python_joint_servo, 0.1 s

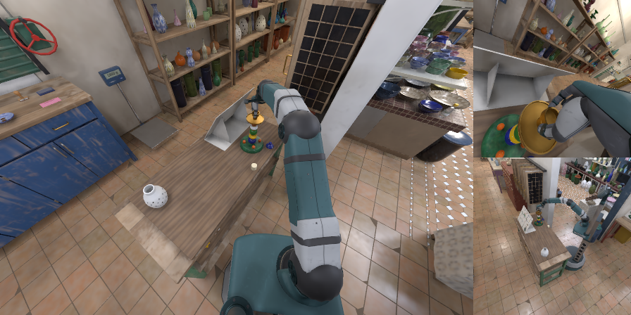R joints -12 50 58 35 0, 788 171 289, 0 0 -100, 98 21 0, 21, tips 17 23 124, 18 74 125, 6 44 70. Torso joints 681. Base. Head 7 52. Camera 15 183 846, 61 7 -79, 12 -99 0
arm.servo_j([-0.209, 0.878, 1.010, 0.605, 0.002])
arm.gripper.move(0.021)
arm.move_thumb(0.017, 0.023, 0.124)
arm.move_index(0.018, 0.074, 0.125)
arm.move_middle(0.006, 0.044, 0.070)
torso.move(0.681)
base.move(0.000, 0.000, 0.000)
head.move(0.119, 0.903)

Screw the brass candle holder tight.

arm.servo_j([-0.208, 0.879, 1.009, 0.607, 0.003])
arm.gripper.move(0.030)
arm.move_thumb(0.015, 0.017, 0.124)
arm.move_index(0.017, 0.079, 0.125)
arm.move_middle(0.006, 0.044, 0.069)
base.move(0.000, 0.000, -0.001)
